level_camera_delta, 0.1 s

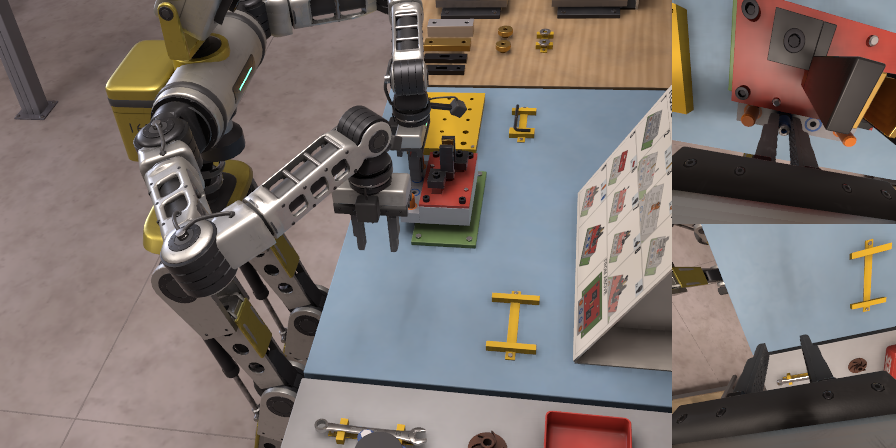R -48 938 1046, 0 100 0, 98 0 -21, 40. L 27 1060 1376, 0 100 0, -21 1 -98, 15. Base. Camera 2017, -8 65 76, 99 12 0

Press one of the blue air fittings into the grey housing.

R500500500 L500508500500500500485 B500500500
